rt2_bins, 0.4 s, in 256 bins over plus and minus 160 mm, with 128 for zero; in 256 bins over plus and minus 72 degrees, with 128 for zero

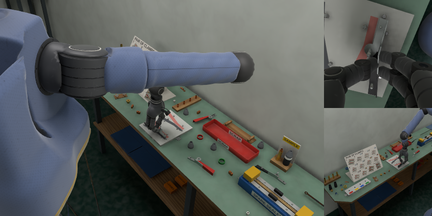R 611 -330 52, 3 1 -100, -88 48 -2, 0, tips 0 -10 176, 15 9 177, -15 9 177. Base. Camera -581 -576 1163, 77 14 -63, 20 -98 2

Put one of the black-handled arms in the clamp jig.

0 128 128 123 128 128 128 254 128 128 128 128 128 128 128 128 128 128 128 128
